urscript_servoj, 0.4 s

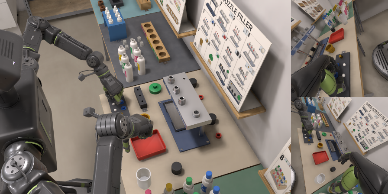R joints 102 63 -73 130 -86 75 -149, 372 -159 316, -1 -1 -100, 76 65 -1, 72, tips 15 3 125, 24 90 126, 6 90 126, -10 40 66, -22 39 59. L joints 59 82 -88 118 94 -34 -35, 353 280 36, 0 0 -100, -51 86 0, 11, tips 17 -28 106, 18 -66 107, 6 -43 74, -10 -40 66, -21 -39 60. Torso joints 384. Base. Camera 287 -735 1151, 15 66 -74, 96 -27 -5
servoj([1.7722, 1.1043, -1.2696, 2.2751, -1.5000, 1.3175, -2.6088]) # right
rq_move(63) # right
set_thumb([0.015, 0.003, 0.125]) # right
set_index([0.024, 0.090, 0.126]) # right
set_middle([0.006, 0.090, 0.126]) # right
set_ring([-0.010, 0.040, 0.066]) # right
set_little([-0.022, 0.039, 0.059]) # right
servoj([1.0349, 1.4376, -1.5356, 2.0594, 1.6399, -0.5940, -0.6046]) # left
rq_move(226) # left
set_thumb([0.017, -0.028, 0.106]) # left
set_index([0.018, -0.066, 0.107]) # left
set_middle([0.006, -0.043, 0.074]) # left
set_ring([-0.010, -0.040, 0.066]) # left
set_little([-0.021, -0.039, 0.060]) # left
set_torso([0.384])
set_base([0.000, 0.000, 0.0000])

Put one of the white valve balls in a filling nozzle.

rq_move(62) # right
set_middle([0.006, 0.091, 0.126]) # right
set_little([-0.021, 0.039, 0.059]) # right
servoj([0.9960, 1.4105, -1.5544, 2.0228, 1.6176, -0.5423, -0.6242]) # left
rq_move(225) # left
set_middle([0.006, -0.043, 0.075]) # left
set_base([0.000, 0.000, -0.0001])
